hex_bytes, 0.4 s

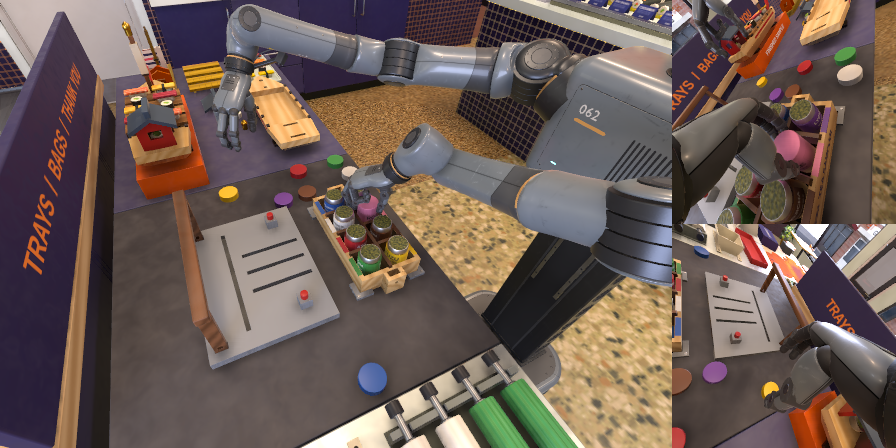R -220 430 696, 0 100 -1, -35 -1 -94, 69, tips 17 4 124, 27 89 125, 6 89 124, -13 40 67. L 76 537 570, 1 100 1, 93 0 -38, 42, tips 16 -15 124, 26 -74 125, 6 -71 124, -14 -43 55. Base. Camera 620, 0 73 69, 100 -1 0

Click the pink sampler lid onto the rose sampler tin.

80080080080080080048D8008008008008008008008008008008008007FE802831800800800B667ED8AB82980D7A78138007B081F80080080F800800800
